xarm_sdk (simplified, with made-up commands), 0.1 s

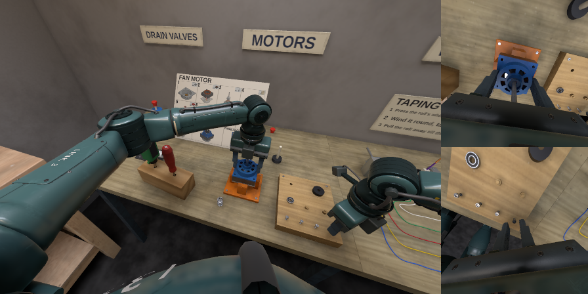R 347 -258 64, 0 0 -100, 53 -85 0, 22. L 492 -10 99, -1 0 -100, -15 -99 0, 67. Base. Head 10 41. Camera 112 14 510, 74 13 -66, 17 -99 0
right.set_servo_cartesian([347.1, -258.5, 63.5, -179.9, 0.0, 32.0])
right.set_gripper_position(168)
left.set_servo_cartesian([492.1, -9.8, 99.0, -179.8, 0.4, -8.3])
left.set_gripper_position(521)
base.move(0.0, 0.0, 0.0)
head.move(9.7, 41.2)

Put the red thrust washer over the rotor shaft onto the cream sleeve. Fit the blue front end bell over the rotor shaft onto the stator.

right.set_servo_cartesian([347.3, -258.9, 52.8, -179.9, 0.0, 32.0])
left.set_servo_cartesian([492.3, -9.9, 98.1, -179.6, 0.3, -8.3])
left.set_gripper_position(448)
base.move(0.2, 0.0, 0.0)
